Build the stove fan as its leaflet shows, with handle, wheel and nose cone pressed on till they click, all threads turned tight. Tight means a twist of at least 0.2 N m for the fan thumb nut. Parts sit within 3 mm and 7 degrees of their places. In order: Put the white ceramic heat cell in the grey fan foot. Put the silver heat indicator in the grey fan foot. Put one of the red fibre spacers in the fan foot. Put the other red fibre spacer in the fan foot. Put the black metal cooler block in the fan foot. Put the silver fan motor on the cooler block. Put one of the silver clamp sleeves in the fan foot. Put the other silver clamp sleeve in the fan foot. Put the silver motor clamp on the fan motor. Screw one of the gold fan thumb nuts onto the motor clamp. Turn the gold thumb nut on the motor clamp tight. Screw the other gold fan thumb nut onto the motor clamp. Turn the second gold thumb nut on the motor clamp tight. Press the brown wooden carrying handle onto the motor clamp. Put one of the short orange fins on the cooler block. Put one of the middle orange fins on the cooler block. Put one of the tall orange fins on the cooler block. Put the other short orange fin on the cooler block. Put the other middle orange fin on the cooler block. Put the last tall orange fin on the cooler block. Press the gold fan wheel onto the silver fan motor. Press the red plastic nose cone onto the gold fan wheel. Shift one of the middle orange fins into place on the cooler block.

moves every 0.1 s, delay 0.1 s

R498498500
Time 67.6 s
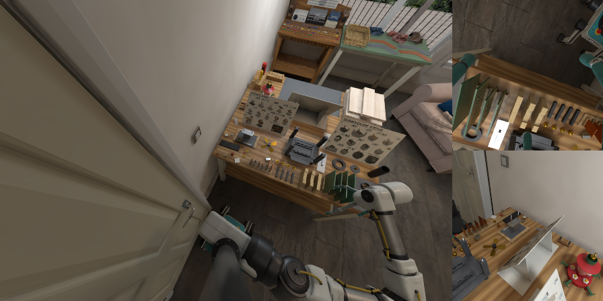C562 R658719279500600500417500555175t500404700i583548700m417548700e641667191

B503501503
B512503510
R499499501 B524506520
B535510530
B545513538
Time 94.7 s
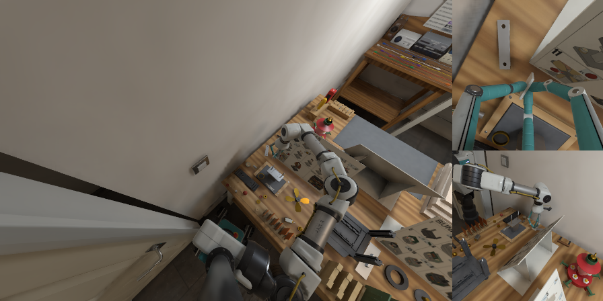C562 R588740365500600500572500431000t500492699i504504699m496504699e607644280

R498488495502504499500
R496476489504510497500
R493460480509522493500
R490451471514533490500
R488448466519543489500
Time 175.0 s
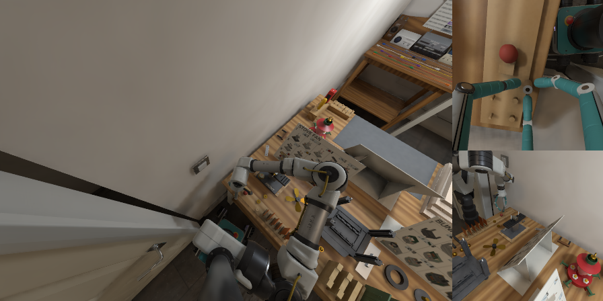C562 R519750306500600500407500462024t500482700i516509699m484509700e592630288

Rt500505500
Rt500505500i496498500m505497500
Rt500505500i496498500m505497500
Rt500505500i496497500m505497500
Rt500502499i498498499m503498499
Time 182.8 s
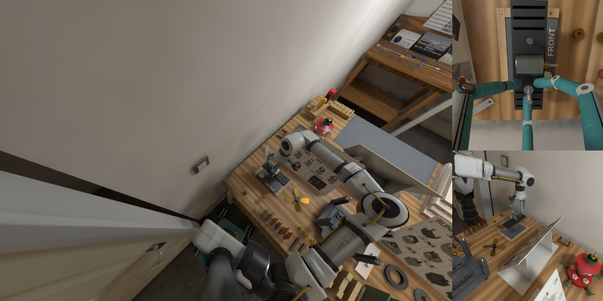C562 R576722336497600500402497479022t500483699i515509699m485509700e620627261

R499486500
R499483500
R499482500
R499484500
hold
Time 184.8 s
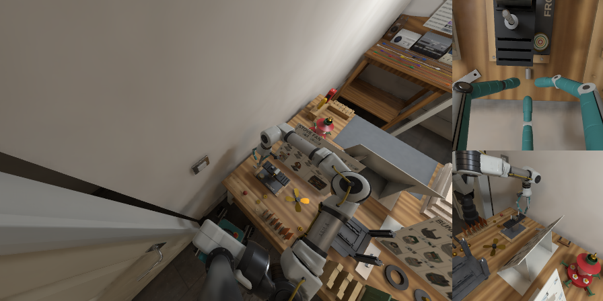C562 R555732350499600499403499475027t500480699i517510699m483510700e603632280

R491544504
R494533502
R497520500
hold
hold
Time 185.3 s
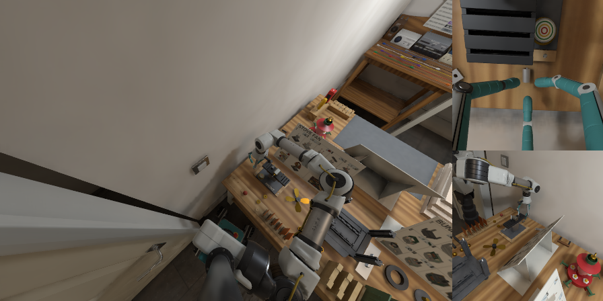C562 R553746351500600500403500474027t500480699i517510699m483510700e601639284

hold
hold
R500507500
R501515501
R501519501
R500517501
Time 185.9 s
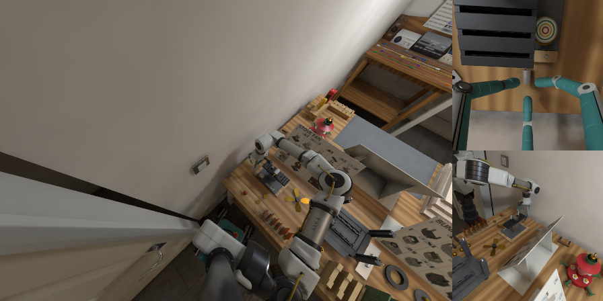C562 R553749351500600500403500474027t500480699i517510699m483510700e601642285

R499514500
R498512499
R499508499
hold
hold
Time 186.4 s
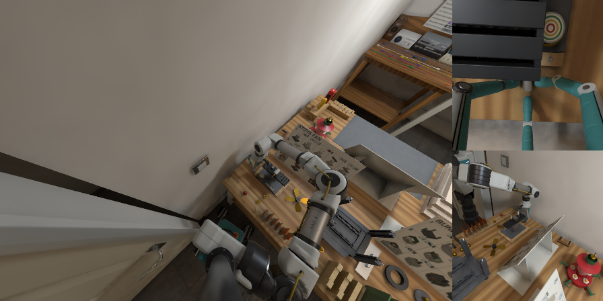C562 R553755351500600500403500474027t500480699i517510699m483510700e601645285

Rt500502500i498499500m503498500
Rt500508500i493496500m508495500
Rt500511500i491495500m509495500
Rt500504499i495497498m505497498
Rt500506497i490494496m509495496
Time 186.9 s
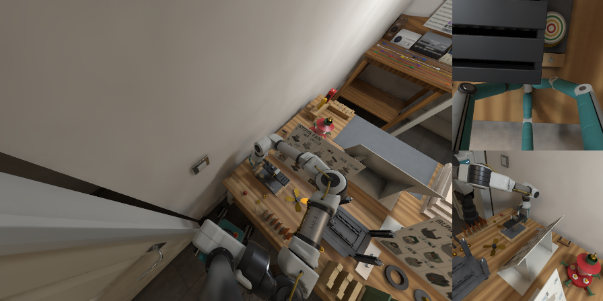C562 R553755351500600500403500474012t500487700i512508700m491505700e601645285

Rt500506497i490493495
Rt500507498i491493497
Rt500504499i495495498m503499499
Ri495494498
hold
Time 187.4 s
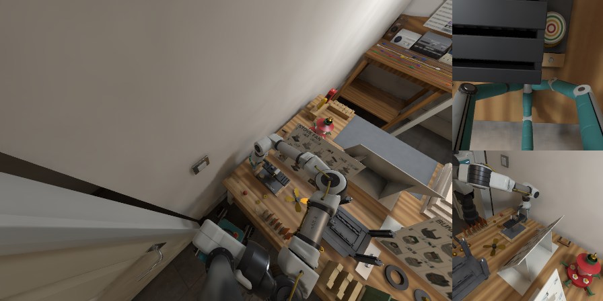C562 R553755351500600500403500474010t500487698i510507699m492504698e601645285

Ri495494498
hold
hold
R499492500
R498483499
R496472496
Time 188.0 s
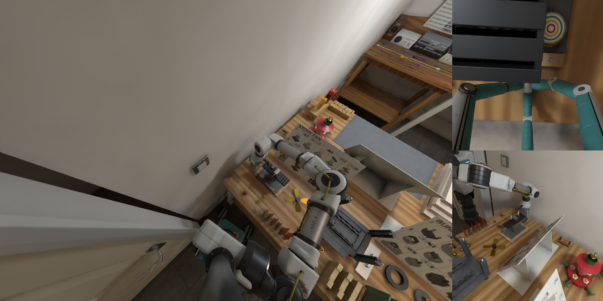C562 R553753351500600500403500474010t500487699i511507699m492504698e601644285

R493465491
R489463485
R486464480
R484469472499501499500i495493498
R481475465e504475489
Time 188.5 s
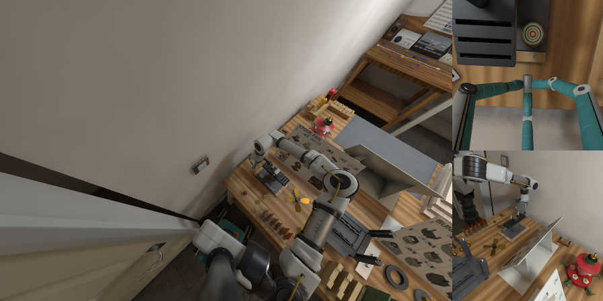C562 R549739345500600500403500475010t500487699i511507699m493504698e603634281

R480484458e506479488
R480493454500501500500e506481488
R485505453
R491513457i494494497m501499500
R499524462
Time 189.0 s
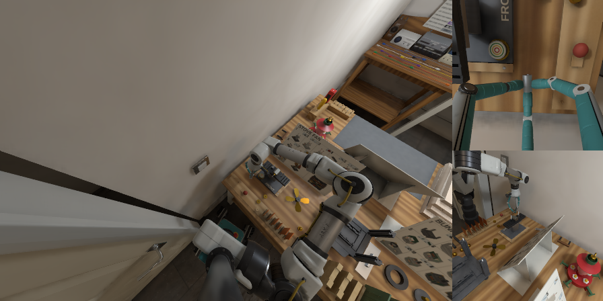C562 R543738328500600501403501476010t500487699i512506699m493504698e605627277

R507530469499501500500
R514534479
R517533487
R515527495
R511520498
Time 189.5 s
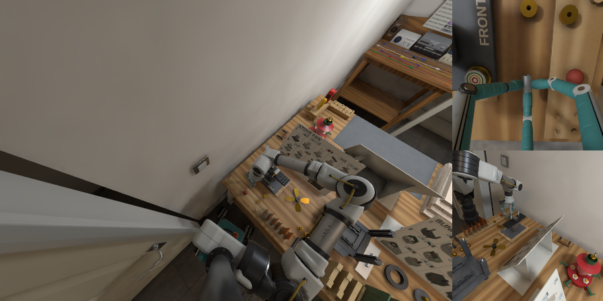C562 R548751319500600500403500477010t500487699i511506699m492504698e610632275

R505513500
R501509500t500504499i495495498
R500506500t500501500i498498500m501500500
Rt500499500i501500500m499500500
Rt500499500i501501500m499501500
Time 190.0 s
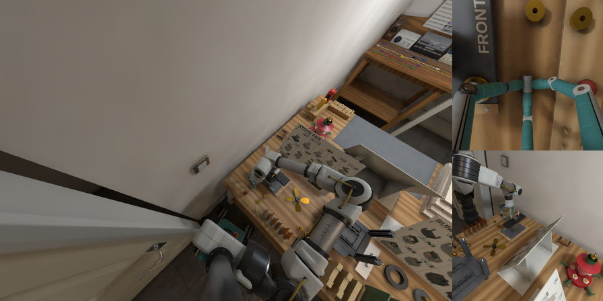C562 R550755319500600500403500477012t500486699i512507700m492505699e611635275

Rt500498500i502501500m498501500
Rt500498500i502501500m497502500
Rt500496500i503501500m496502500
Rt500497500i503502500m494503500
Rm495503501
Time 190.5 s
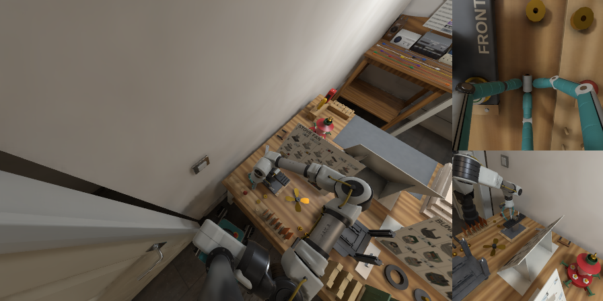C562 R550755319500600500403500477021t500481699i515509699m487507698e611635275

hold
Rm498501501
Rm499501500
Rt500499500m499501500
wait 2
R502493496505500505500i501501500m499500500
R506488492510500510500
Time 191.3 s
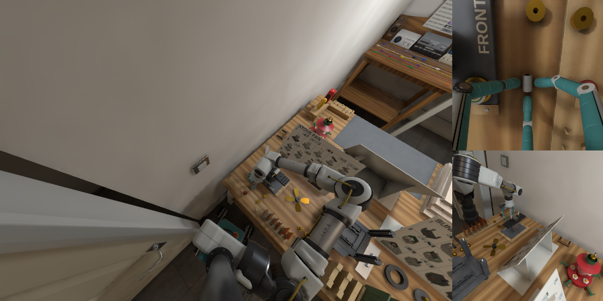C562 R550755319499600501403499477026t500480699i517510700m483510699e612635274

R511486488517500516500
R513488485521500520500
R514491484523500523500e558522413
R513492484524499524500e553536404
R512494484525499525500e546554394
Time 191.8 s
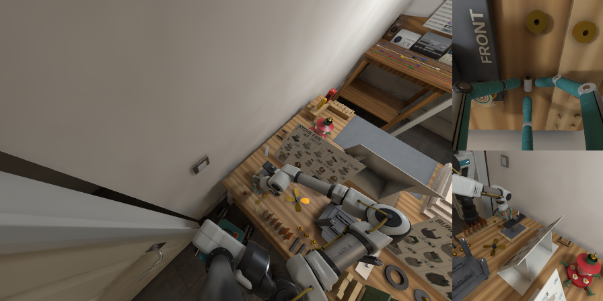C562 R553749315472592528406480474027t500480699i517510700m482510699e632639245

R513494484525500524500e534561391
R512499485521500519500
R511502489516501514500
R506502495510501508500
R502502498
